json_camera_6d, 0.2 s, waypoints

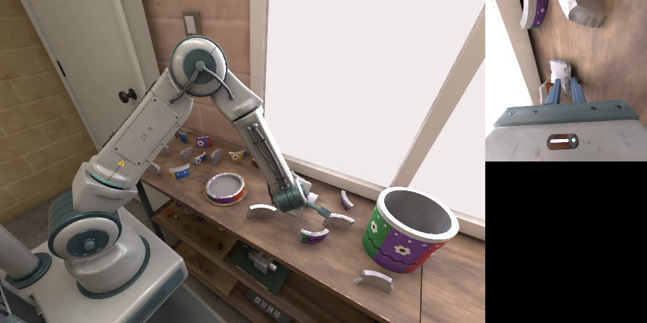R 205 130 741, 39 20 90, -37 93 -5, 20. Camera 579, -2 -80 -60
{"arm": {"position": [0.205, 0.130, 0.741], "rotation": [0.842, 0.312, -0.440, -0.368, 0.929, -0.046], "gripper": 0.020}}

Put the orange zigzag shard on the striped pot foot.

{"arm": {"position": [0.206, 0.130, 0.741], "rotation": [0.842, 0.312, -0.440, -0.367, 0.929, -0.045], "gripper": 0.010}}
